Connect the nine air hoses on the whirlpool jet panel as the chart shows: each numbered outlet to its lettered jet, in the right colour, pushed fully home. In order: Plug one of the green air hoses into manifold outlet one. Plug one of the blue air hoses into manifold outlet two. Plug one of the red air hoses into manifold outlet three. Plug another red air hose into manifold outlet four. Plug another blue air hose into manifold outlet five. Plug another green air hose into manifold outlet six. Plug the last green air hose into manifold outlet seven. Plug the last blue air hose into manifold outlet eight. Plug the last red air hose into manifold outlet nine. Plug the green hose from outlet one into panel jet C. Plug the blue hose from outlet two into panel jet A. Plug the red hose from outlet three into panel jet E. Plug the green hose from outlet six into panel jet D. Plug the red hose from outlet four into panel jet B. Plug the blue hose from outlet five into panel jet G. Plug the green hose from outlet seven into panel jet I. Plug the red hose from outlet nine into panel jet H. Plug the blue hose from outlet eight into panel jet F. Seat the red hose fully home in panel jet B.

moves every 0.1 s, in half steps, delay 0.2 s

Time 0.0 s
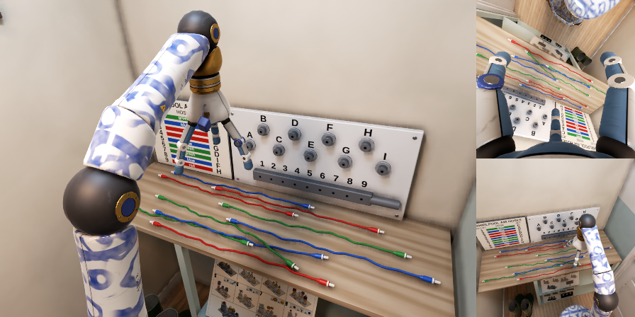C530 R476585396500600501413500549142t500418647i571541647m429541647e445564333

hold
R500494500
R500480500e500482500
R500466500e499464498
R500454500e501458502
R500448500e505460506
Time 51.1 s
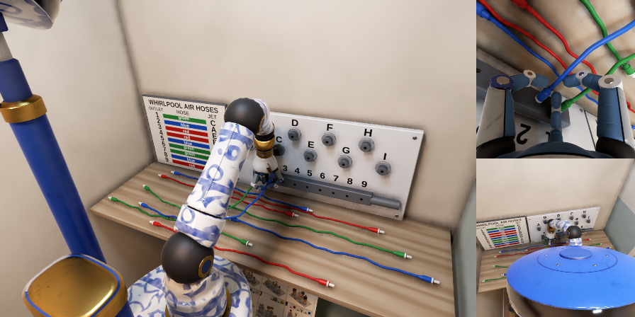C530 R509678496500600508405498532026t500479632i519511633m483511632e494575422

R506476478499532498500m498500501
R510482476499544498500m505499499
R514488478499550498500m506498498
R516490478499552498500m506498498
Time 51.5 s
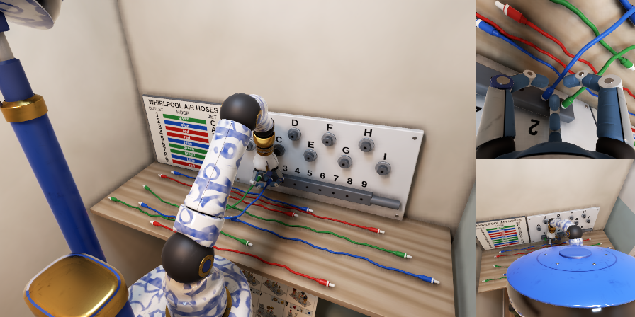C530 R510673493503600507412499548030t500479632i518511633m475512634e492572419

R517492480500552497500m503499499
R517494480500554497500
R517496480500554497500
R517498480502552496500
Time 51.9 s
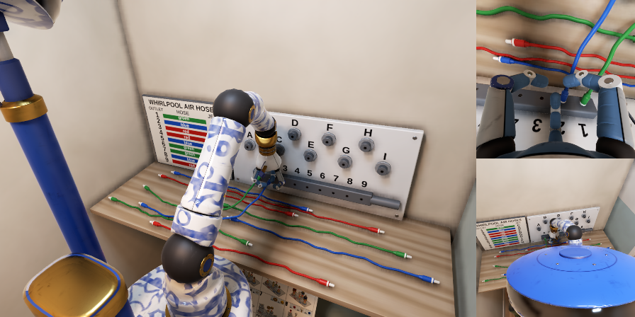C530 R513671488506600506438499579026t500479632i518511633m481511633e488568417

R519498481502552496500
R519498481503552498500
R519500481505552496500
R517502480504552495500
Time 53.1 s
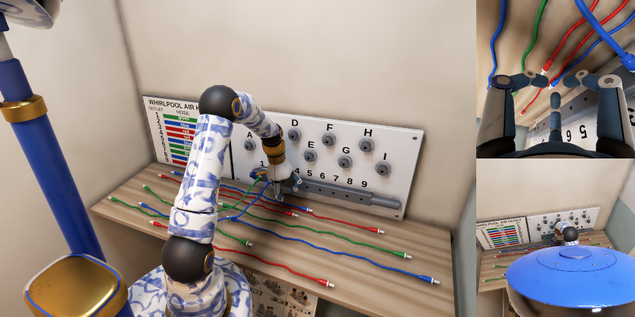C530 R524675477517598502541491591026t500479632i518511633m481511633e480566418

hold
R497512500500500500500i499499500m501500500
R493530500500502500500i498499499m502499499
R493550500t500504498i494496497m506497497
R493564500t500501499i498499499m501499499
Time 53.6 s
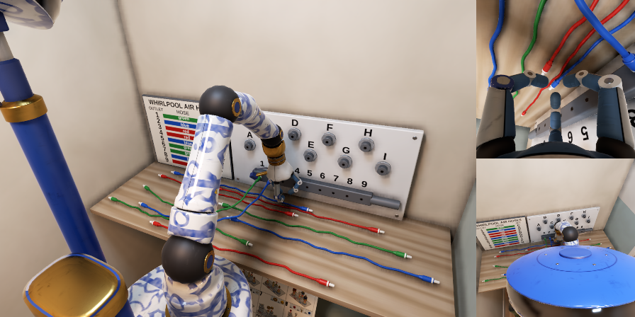C530 R524676477517598502541491591026t500479632i518510633m482511633e480566419

R496566501t500504498i494497497m505497497
R497556500t500500502i501501502m499500502
R499538498t500501500i498499500m502499500
R500522500502502499500t500499501i503502502m498501502
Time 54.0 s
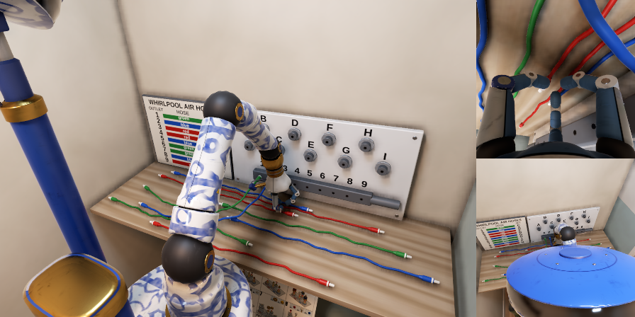C530 R523689477517599501542491590018t500482631i514508631m485509631e482572425

R500510500
R500502500500500500500t500499501
hold
Rt500505501i497498501m504498501
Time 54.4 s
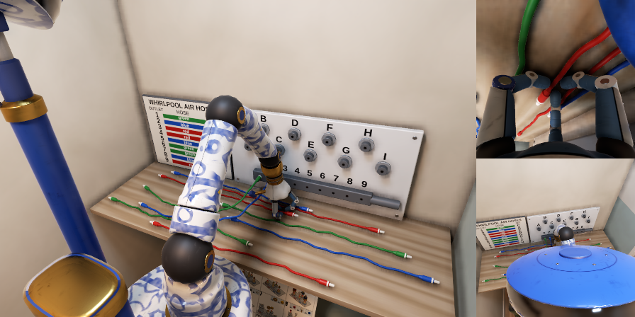C530 R523695477518598502543491590018t500482632i514508632m485508632e482575427

hold
Rt500505500i496497500m504498500
Rt500505500i496497500m505497500
Ri495497499m505497499
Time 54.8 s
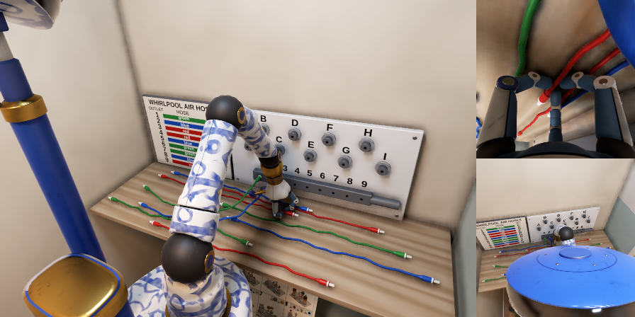C530 R522695477517598502543491590013t500486633i513508633m487507633e482575427

Rt500505499i497498499m505497499
Rt500500499i499499499m506496499
Rt500505497i494496496m507496495
Rt500509494i488493492m512493491
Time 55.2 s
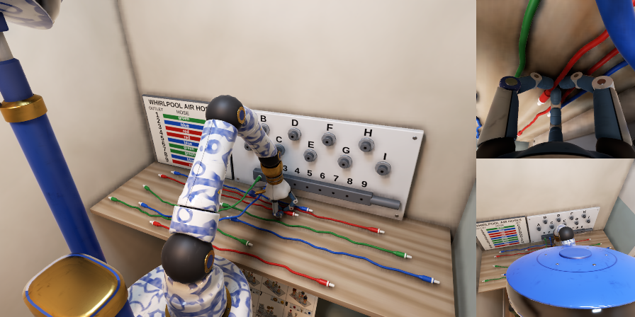C530 R522695477517598502543491590010t500488634i512507634m489507635e482575427

Rt500513491i484491488m515492486
hold
Rm514491488
Rt500508495i492494494m511493492
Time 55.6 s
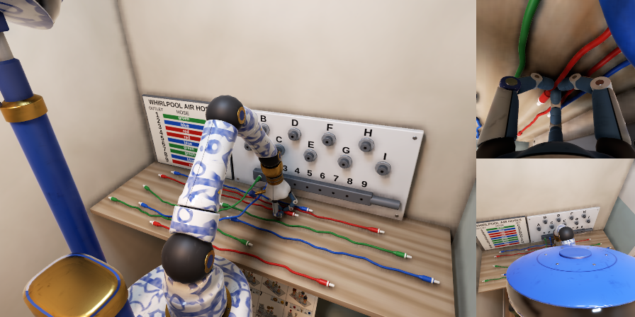C530 R523695477517598502543491590006t500489633i509507632m491506633e482575427

Rt500505497i495496497m507495495
hold
R500492500i495495496m508495494
R500478500
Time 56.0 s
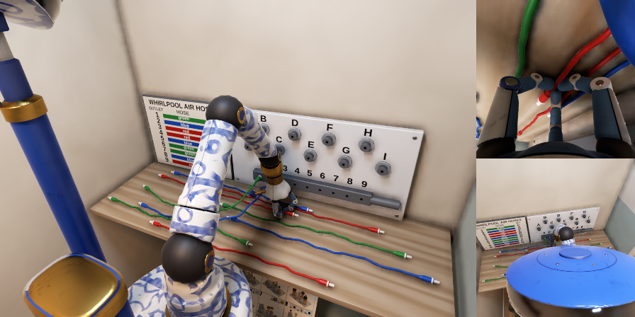C530 R523695477518598502543491590007t500488633i509507632m490506634e482575427

R497468500500488500500
R496466501498470501500
R496470501497458502500
R496476501495448504500t500507496i494494495m509494493
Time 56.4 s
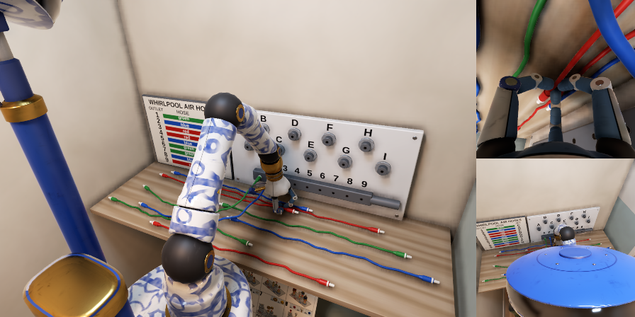C530 R522690477517598503536491593007t500488633i509507632m490506634e482572425

R494480502497444502500t500508495i492493494m511494492
R492482503498442501500t500509494i491493492m512493490
R490482503498442501500t500510493i490492491m514492489
R491482504498442501500t500511493i488491490m515491488
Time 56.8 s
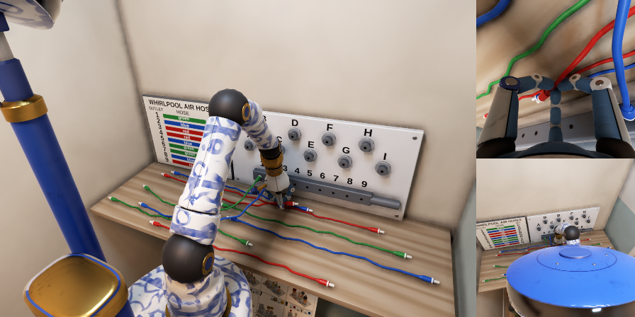C530 R521685478514599507497494600006t500488633i509507632m490506634e485569420

R491484504498442501500t500512492i488491490m515491487
R488486504497442500500
R486486505499442498500
R486486508500442497500
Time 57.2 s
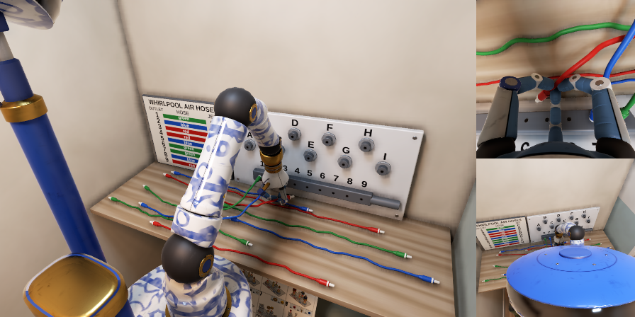C530 R519681479511599511454495588006t500489633i508507632m490505633e489566414

R487490509500442497500
R488492511500444497500
R493496515503452498500t500510493i490491491m513492489
R499500516502468499500t500509495i491492493m512493491
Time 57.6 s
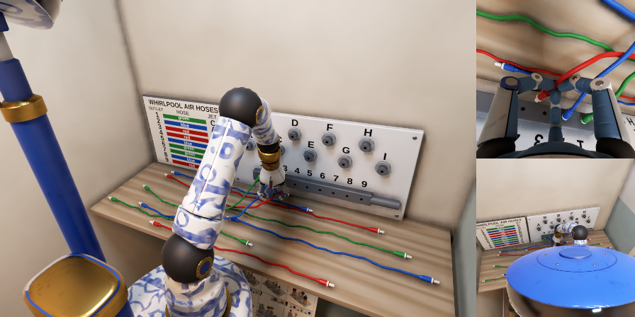C530 R516678481508599515420498560006t500489633i508508632m490505633e492565411

R503504510500482500500t500506497i496494496m508496494
hold
R500500500502498499500
hold
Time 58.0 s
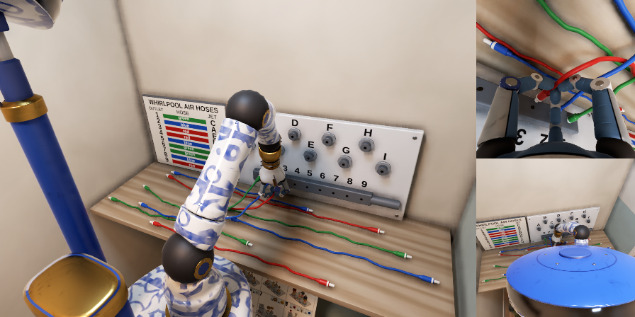C530 R515679483505598517409498541006t500489633i508508632m490505634e496567410

hold
hold
hold
hold
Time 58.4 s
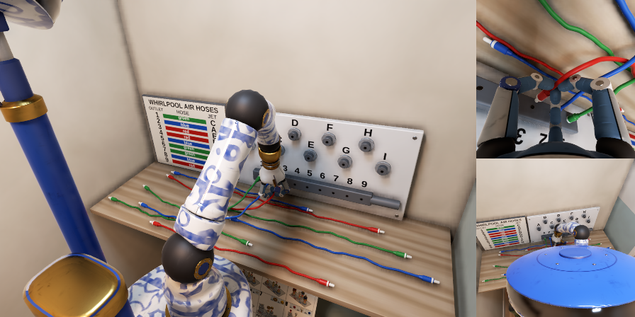C530 R515679484506598517408498540006t500489633i508508632m490505634e496567410

R505496506502498499500
R508494511503494498500
R509496513503494498500
R509498513504494499500
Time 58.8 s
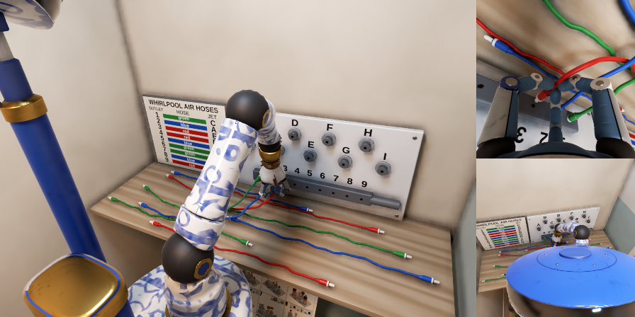C530 R516678484506598518408499539006t500489633i508508632m490505634e496567410

R506500508504496499500
R502500503
hold
hold
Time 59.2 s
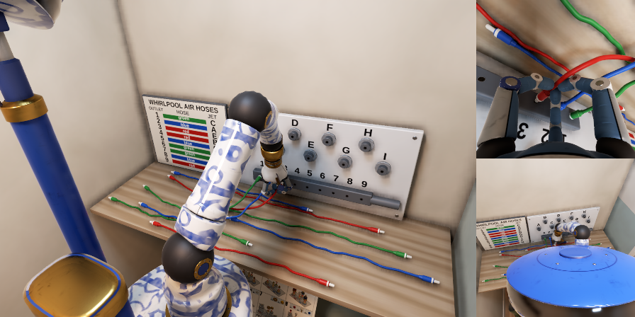C530 R517678487506598521407498536006t500489633i508508632m490505634e497568410

R502500503
R506500508
R505500511
R505500511
R506498508t500506496i495494495m509495493
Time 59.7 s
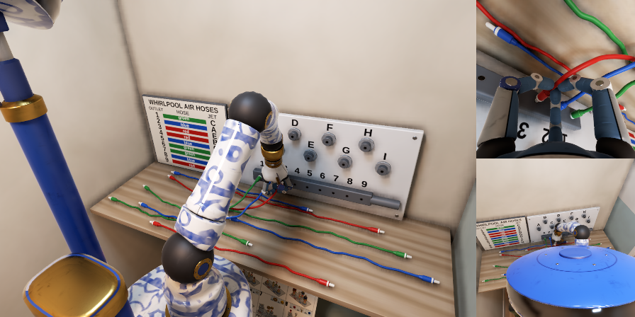C530 R518678488507598521407499536006t500489633i508508632m490505634e497568411

Rt500507495i493493494m510494492
Rt500508495i492492493m512493491
Rt500509494i490491492m513493490
R505500506t500512492i487489489m516491486
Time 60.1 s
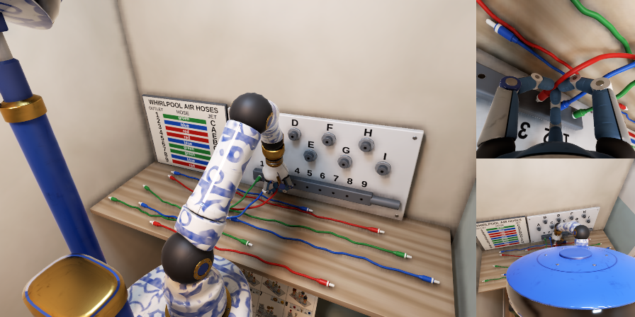C530 R518678489507598521407499536006t500489633i508508632m490505633e498569412

R508500514t500518486i480485480m523487477
R512500523t500519485i479485478m525486475
R517500530500498500500m525486475
R520498535t500519485
R519500533
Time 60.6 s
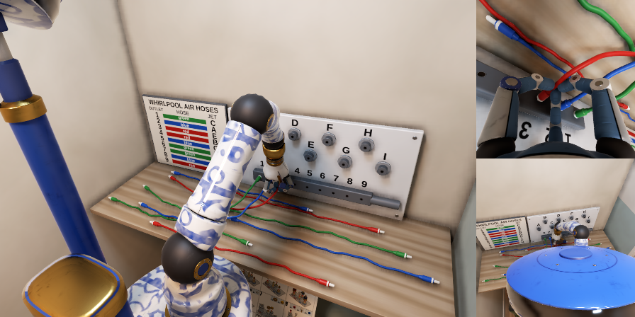C530 R519678490506598521407499536005t500490632i507508631m491505633e499570413

R520500535
R520500535m522485477
R517498530t500517487
R509498516m521484478
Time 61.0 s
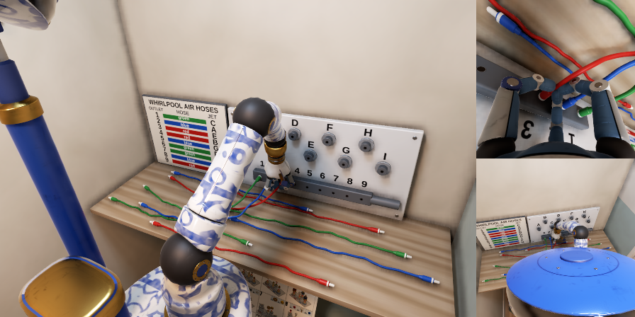C530 R521678492506598520406498535003t500491631i504510630m494507631e500573415

R501498502
R501498502
hold
hold
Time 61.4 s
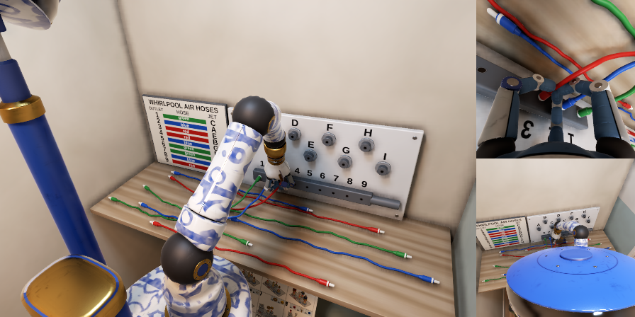C530 R520678491507598521406499535003t500491631i504510630m494507631e499571414

Ri483484480m521485478
Rt500510492i488487487m515489485
Rt500498498i502495497m501497496
Rt500489501i512501502m490503501
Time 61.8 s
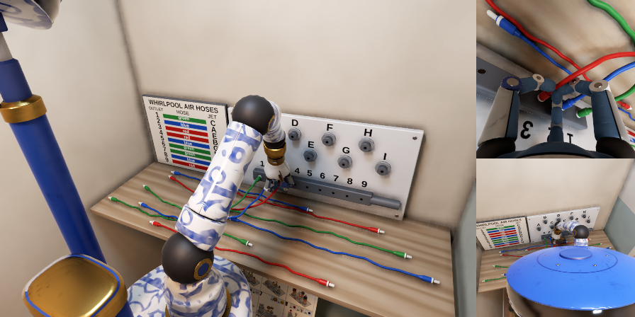C530 R520678491506598521406499535003t500491631i504510630m493507631e499571413

Rt500488502i515503503m487504502
Rt500489503i515502503m486505503
Rt500496501
Ri504500500m490503502
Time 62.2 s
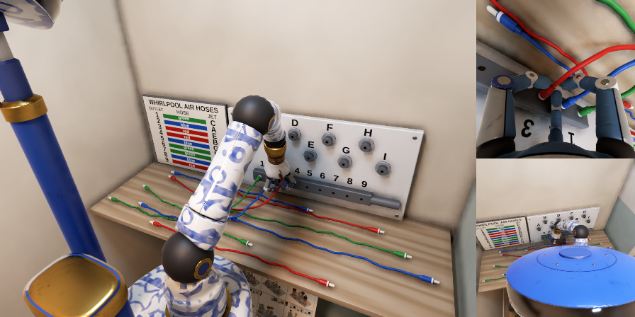C530 R521678492506598521406499535020t500480632i515511632m487509631e499571414

Rt500502500i501500501m491502503
Rm491502503
Rm490501503
Ri500499500m490501503
hold
R502498503i499498500m490501504
R502486496497504500500
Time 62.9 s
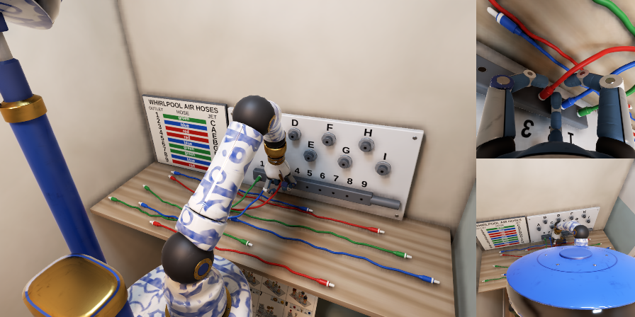C530 R520678492506597521406498535026t500479633i520511633m483511631e499571413

R505472486498508501500
R524454468498522504500
R547444449496540505500m500499500
R571446441498550507500i499500499m506499498
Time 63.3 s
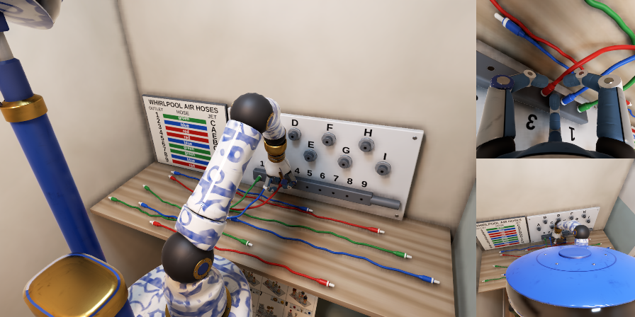C530 R521674490507598521408498539030t500479633i519510633m475511635e498569412

R590454440498556507500m507499498
R602464440498558507500i499501500
R608470444498558504500i500501500
R613474445500558503500
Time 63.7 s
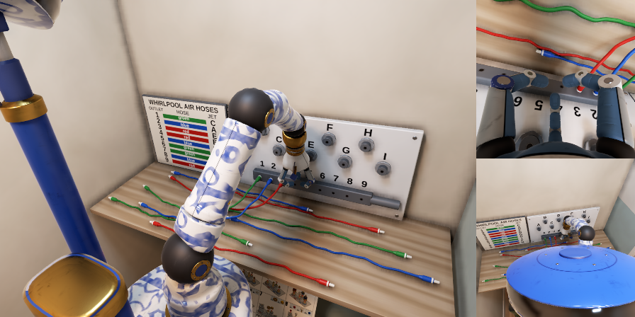C530 R539662477509598516430495572027t500479633i518510633m480511633e498564403

R613482445498560504500
R613490445498560501500
R613500448500558500500
R611520449500558500500
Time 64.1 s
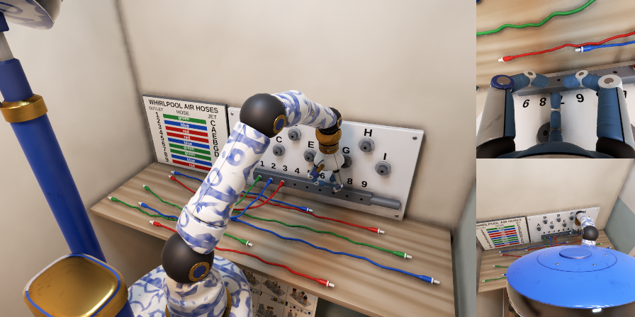C530 R560658465511599511464493593026t500479633i518511633m482511633e504566401

R599538453500556500500
R573558464502558499500
R545572480502556496500
R521560492501548494500
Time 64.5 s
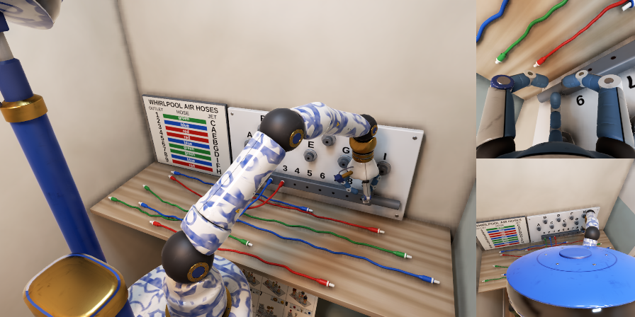C530 R584662454514599506508493599026t500479633i518511633m482510633e514576403

R506538498502538496500
R500520500500520497500
R500506500500506497500
hold
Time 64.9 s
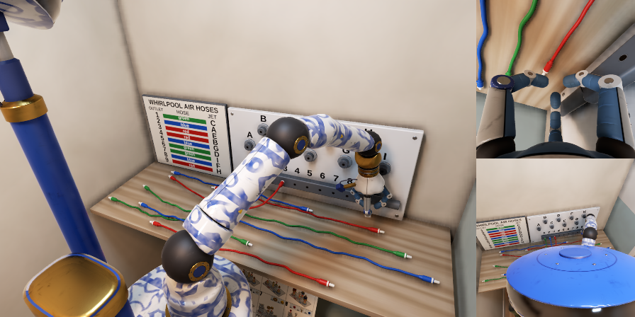C530 R591675451517599501545491589026t500479633i518511633m482510633e517583407

hold
hold
hold
R497514502
R494530502500498500500
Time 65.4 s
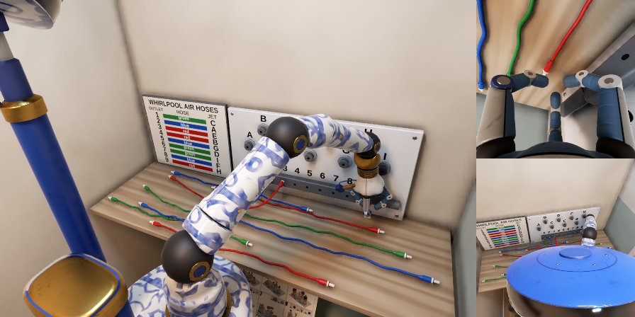C530 R591675451518598501546491588026t500479633i518511633m482510633e517583408

R494550502
R494562502500498500500
R496564501
R497554500
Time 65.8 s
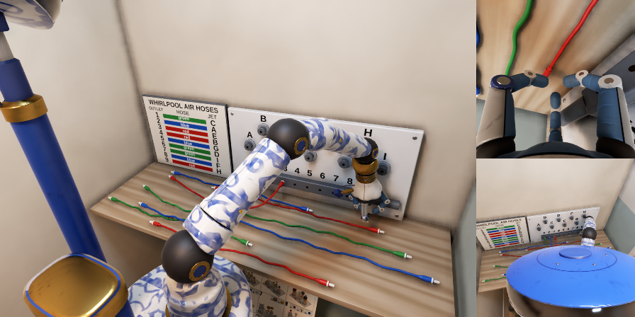C530 R590682451518598501545491589026t500479633i518511633m482510633e518585409

R499538498
R500524500
R500510500
hold
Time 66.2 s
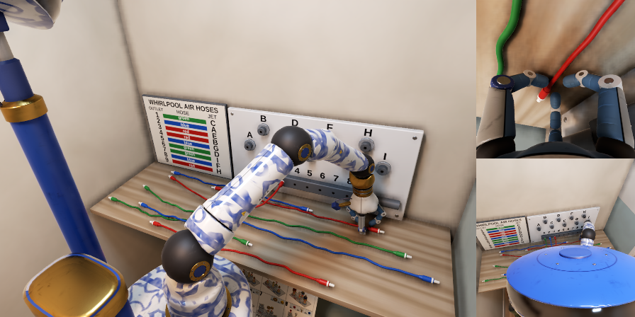C530 R589694451518598501545491589026t500479633i518511633m482510633e520591411

hold
Rt500504500i496497500m505497499
hold
Rt500504500
Rt500503500i496498500m504498500
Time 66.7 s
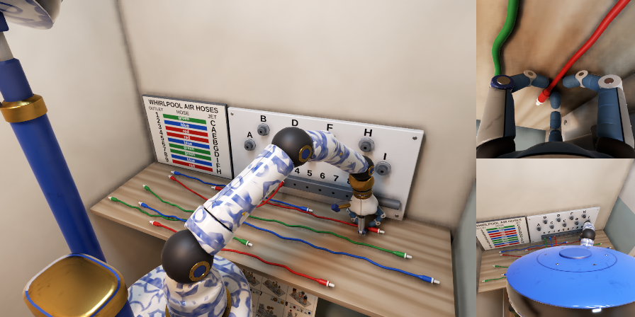C530 R589695451518598501545491589025t500480632i518511632m482510633e520591411

Rt500503501i496498501m504498501
Rt500503500m504498500
Rt500504500i496498500m505497500
Rt500505500i495497500m505497499
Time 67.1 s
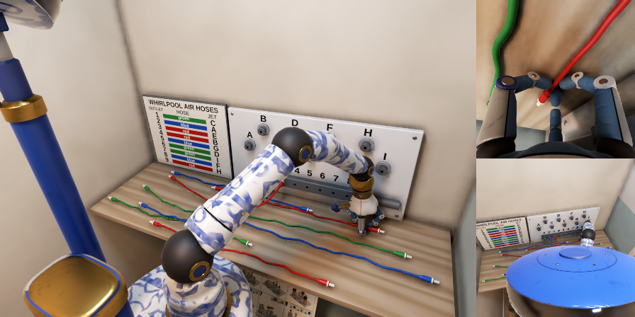C530 R589695451518598501545491589013t500485632i512507632m488507633e520591411

hold
Rt500503498i496498497m504497497
Rt500507495i490494493m511494492
Rt500511492i486491489m515491488
